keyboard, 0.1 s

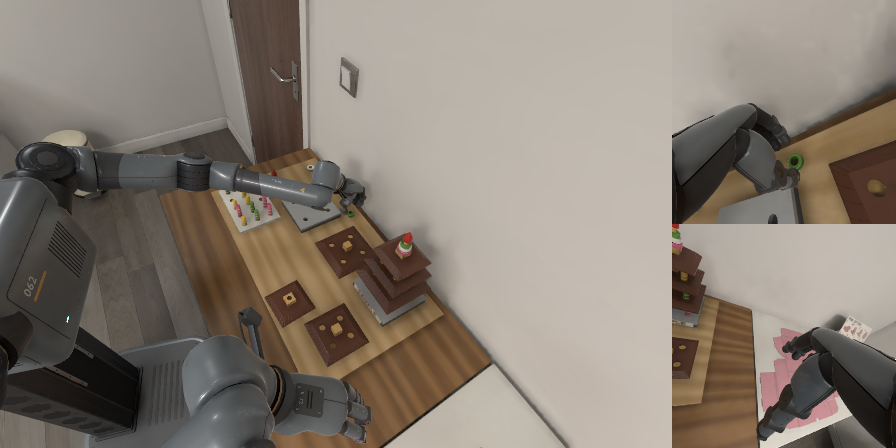R 6 570 104, 0 100 -1, 100 0 -5, 96, tips 17 -13 122, 29 106 123, 6 107 125, -18 107 121. L 95 814 748, 1 100 1, -73 1 -68, 37, tips 17 -20 123, 26 -73 125, 6 -74 124, -13 -40 67. Base. Camera 1664, 4 77 64, 100 -5 0

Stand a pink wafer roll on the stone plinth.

L> f6 x8 index 0 2 0 middle 0 2 0
